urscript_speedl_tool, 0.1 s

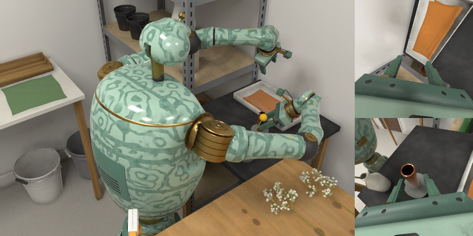R 320 960 1202, -75 63 20, 26 0 97, 48. L 365 807 1401, 23 85 47, -67 49 -57, 60. Base. Camera 1044, -2 61 79, 100 2 0

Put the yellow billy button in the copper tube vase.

speedl(in_tool([0.005, -0.001, -0.035, 0.00, 0.00, 0.00]), a=5) # right
rq_move(143) # right
speedl(in_tool([0.000, 0.000, 0.000, 0.00, 0.00, 0.00]), a=5) # left
rq_move(117) # left
set_base([0.000, 0.000, 0.00])
